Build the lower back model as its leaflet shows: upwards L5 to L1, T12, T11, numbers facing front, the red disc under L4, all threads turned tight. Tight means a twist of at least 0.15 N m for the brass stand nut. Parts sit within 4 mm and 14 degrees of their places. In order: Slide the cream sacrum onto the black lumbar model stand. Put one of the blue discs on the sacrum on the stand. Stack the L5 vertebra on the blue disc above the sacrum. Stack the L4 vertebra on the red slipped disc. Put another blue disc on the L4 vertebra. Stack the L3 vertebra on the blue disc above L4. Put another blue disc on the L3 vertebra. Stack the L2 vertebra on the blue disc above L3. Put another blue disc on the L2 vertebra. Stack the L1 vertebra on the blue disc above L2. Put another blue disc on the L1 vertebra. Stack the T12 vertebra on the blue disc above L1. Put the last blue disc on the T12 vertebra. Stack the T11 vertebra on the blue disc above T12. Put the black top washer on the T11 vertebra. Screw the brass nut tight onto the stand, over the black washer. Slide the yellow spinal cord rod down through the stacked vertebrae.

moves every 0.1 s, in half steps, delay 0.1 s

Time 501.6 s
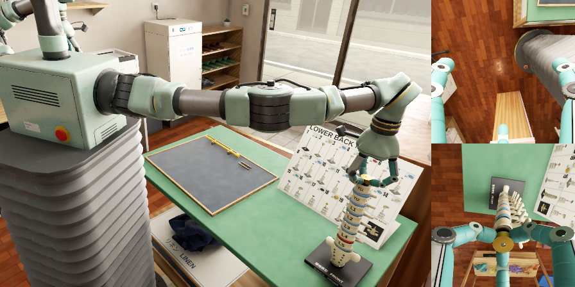C529 R601611407499600500597501525020t500482631i516508631m484508631e532557396 L357579551500600500594500466142t500582647i571459647m429459647e293549543

R498496499500660500500
R498496499500662500500
R498496499500662500500
R498496499500662500500
R498496499498660499500
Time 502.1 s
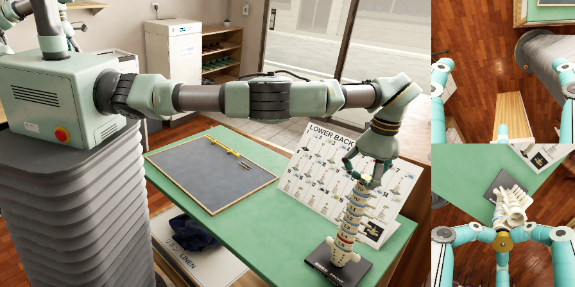C529 R601611407499600501569501428020t500481631i516508631m484508632e531553397 L356579551500600500594500466142t500582647i571459647m429459647e293549543

R498496499498660499500
R498496499498658499500
R498496499500652500500
R498496499501624498500
R498496499501582498500
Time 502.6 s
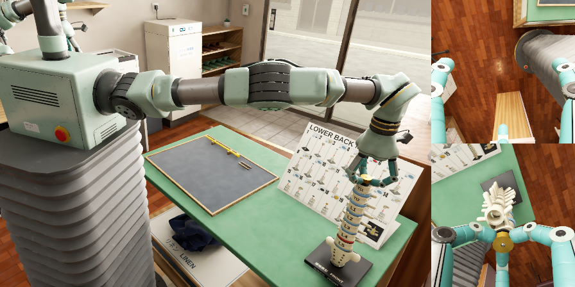C529 R601611407500600500473500404020t500482631i515509631m484508632e531547399 L356579551500600500594500466142t500582647i571459647m429459647e293549543

hold
R497496498500516500500
hold
hold
hold
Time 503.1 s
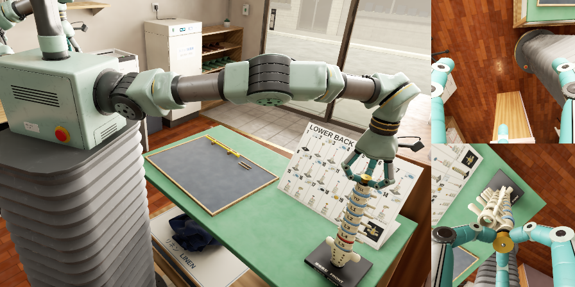C529 R601611407501600500440501420020t500482631i516509631m484508632e531545400 L357579551500600500594500466142t500582647i571459647m429459647e293549543

Rt500503498i495497497m506498497
Rt500499500i499500500m501500500
Rt500498500i501501500m499501500
Rt500497500i502501500m498501500
Rt500497500i503502500m497501500
Rt500497500m497501500
Ri502501500
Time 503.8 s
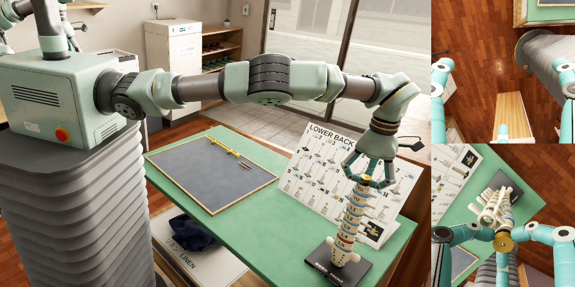C529 R601611407500600500440500420026t500478631i518510632m481510632e531545400 L357579551500600500594500466142t500582647i571459647m429459647e293549543

Ri502501500m498502500
Rt500499501
Rt500499501
R497496498500478500500t500499501i501501501
R497498498500440500500
R498498499500398500500
